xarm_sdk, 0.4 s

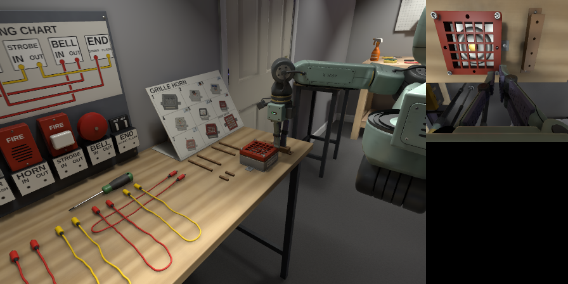R 596 -130 76, 0 -1 -100, 20 -98 1, 8. Base. Camera 131 483 449, 73 -52 -44, -60 -80 -6
arm.set_servo_cartesian([595.9, -129.5, 75.9, 179.4, 0.3, 11.7])
arm.set_gripper_position(55)
base.move(0.0, 0.0, 0.0)

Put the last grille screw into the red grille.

arm.set_servo_cartesian([596.0, -128.9, 75.0, 179.4, 0.3, 6.2])
arm.set_gripper_position(0)
